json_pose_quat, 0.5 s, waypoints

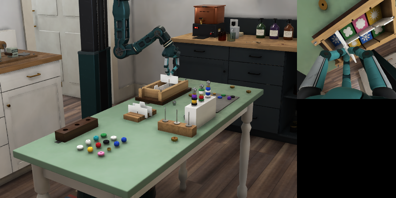R 379 3 122, -1 -10 -99, -97 -25 4, 2, tips 0 -8 151, 11 6 153, -6 4 152. Base. Camera 980 -2064 644, -32 90 -30, 94 33 -2
{"arm": {"position": [0.379, 0.003, 0.122], "rotation": [0.046, 0.789, -0.612, 0.026], "gripper": 0.002, "thumb": [0.000, -0.008, 0.151], "index": [0.011, 0.006, 0.153], "middle": [-0.006, 0.004, 0.152]}, "base": [0.000, 0.000, 0.000]}

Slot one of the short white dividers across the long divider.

{"arm": {"position": [0.380, 0.003, 0.117], "rotation": [0.045, 0.789, -0.612, 0.026], "gripper": 0.000, "thumb": [0.000, -0.003, 0.149], "index": [-0.002, 0.000, 0.146], "middle": [0.004, -0.002, 0.146]}}
